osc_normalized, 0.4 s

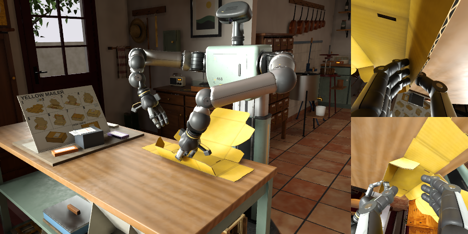R 503 -145 145, -12 47 -87, -86 -49 -15, 50, tips 0 -34 145, 23 33 147, 0 33 147, -23 33 146. L 567 43 51, -21 -54 -81, 97 -1 -25, 0, tips 0 10 144, 23 -9 147, 0 -6 146, -23 -3 144. Base. Camera 1420 765 510, -72 -64 -25, -66 75 -3

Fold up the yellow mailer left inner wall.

[-0.151, -0.146, 0.000, 0.032, -0.407, 0.558, 0.21, 0.000, 0.000, 0.000, 0.000, 0.000, 0.000, 0.000, 0.000, 0.000, 0.000, 0.000, 0.000, 0.000, 0.000, 0.000, 0.000, 0.000, 0.000, 1.00, 0.000, 0.000, 0.000, 0.000, 0.000, 0.000, 0.000, 0.000, 0.000, 0.000, 0.000, 0.000, 0.000, 0.000, 0.000]
